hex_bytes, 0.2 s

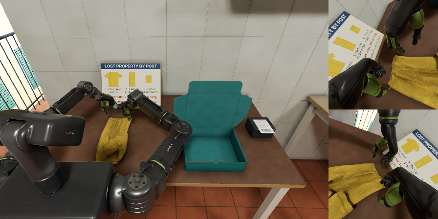R -228 680 847, -4 100 4, -58 -6 81, 32, tips 15 24 124, 21 70 126, 4 70 126, -13 71 121, -28 73 110. L -349 683 908, -3 100 -3, -75 -5 -66, 32, tips 14 -24 124, 21 -70 125, 4 -70 125, -13 -71 122, -27 -72 110. Base. Camera 1572, 0 60 80, 100 1 0

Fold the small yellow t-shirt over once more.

7B28A881882A800801AB48008008008008008008008008008008008008008008007E07D27FE7FE8067ACAB8800800800800800800800800800800800800800800800800800800
